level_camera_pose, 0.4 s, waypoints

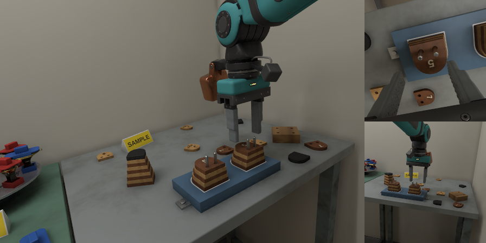R 122 173 463, 0 100 0, -85 0 -53, 60. Camera 263, -3 28 96, 99 11 0
R530543366500600500415500447060

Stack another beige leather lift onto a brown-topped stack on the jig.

R540551391500600500415500447052
